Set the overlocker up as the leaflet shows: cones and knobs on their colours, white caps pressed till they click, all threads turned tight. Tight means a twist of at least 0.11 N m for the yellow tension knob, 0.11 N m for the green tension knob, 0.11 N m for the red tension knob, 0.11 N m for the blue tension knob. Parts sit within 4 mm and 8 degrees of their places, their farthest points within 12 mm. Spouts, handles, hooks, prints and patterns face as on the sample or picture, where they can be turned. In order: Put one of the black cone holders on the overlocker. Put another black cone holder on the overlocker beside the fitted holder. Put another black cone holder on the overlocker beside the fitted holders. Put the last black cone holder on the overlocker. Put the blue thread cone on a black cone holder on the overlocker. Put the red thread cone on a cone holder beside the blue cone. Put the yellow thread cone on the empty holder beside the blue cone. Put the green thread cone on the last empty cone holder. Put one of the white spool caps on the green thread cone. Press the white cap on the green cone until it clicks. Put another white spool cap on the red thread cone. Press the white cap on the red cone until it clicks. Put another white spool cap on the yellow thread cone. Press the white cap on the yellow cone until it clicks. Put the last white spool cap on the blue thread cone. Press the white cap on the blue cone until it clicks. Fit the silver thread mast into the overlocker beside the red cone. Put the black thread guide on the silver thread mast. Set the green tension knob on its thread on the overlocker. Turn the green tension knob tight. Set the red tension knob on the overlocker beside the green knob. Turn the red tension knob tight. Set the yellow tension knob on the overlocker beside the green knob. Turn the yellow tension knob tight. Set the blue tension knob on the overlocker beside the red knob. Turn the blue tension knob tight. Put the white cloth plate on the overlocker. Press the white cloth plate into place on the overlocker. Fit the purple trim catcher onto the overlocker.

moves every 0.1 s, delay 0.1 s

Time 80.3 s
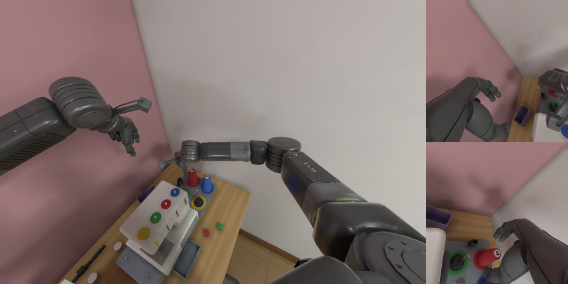C540 R462633360499600501444499583060t515509624i524584626m506584626r490540565l478539558e555579333 L434578340500600500533500406052t515487624i524419626m506419625r490460566l479461559e383553270

R488468464500488500500
R488470465500488500500 L501499499
R491476472499490500500
R495484481499494499500
R498492491500497500500
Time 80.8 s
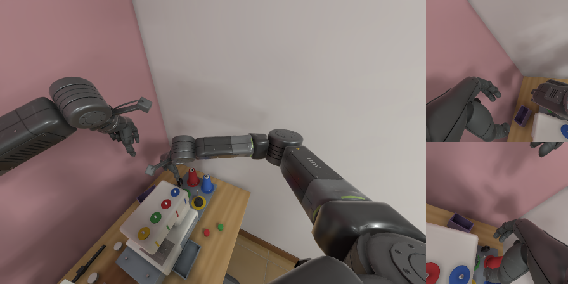C540 R456620345500600501430499571060t515509624i524584626m506584626r490540566l479539560e553574334 L434578340500600500533500406052t515487624i524419626m506419625r490460566l479461559e383553270

R500497497500499500500
R501499499
hold
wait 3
L502499499
hold
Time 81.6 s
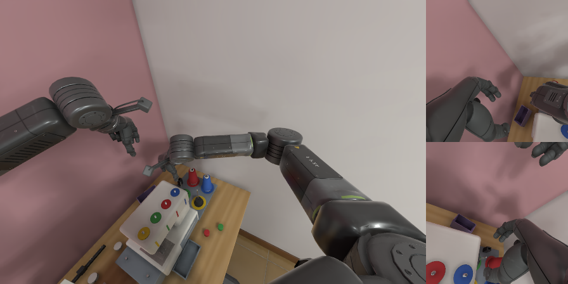C540 R456619344500600501429499570060t515509624i524584626m506584626r490540566l479539560e553573334 L434578340500600500533500406052t515487624i524419626m506419625r490460566l479461559e383553270

hold
hold
B499501503
B496502511
B493504522
B489506533
